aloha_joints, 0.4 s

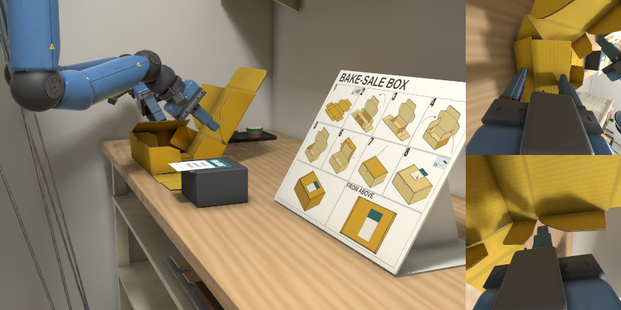R joints -33 -10 111 -30 -63 -49, 490 -66 978, 73 -5 -68, 68 -3 74, 0. L joints 20 -6 103 45 -96 -26, 433 176 951, 23 -67 -71, -28 -74 61, 67. Torso joints 805. Base. Camera -78 -1403 1196, 41 89 -20, 91 -42 -1
[0.347, -0.098, 1.798, 0.788, -1.673, -0.450, 0.71, -0.578, -0.170, 1.930, -0.519, -1.102, -0.860, 0.00, 0.805, 0.000, 0.000, 0.000]

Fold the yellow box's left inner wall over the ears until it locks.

[0.345, -0.097, 1.797, 0.782, -1.669, -0.451, 0.71, -0.569, -0.173, 1.914, -0.521, -1.074, -0.852, 0.00, 0.805, 0.000, 0.000, 0.000]
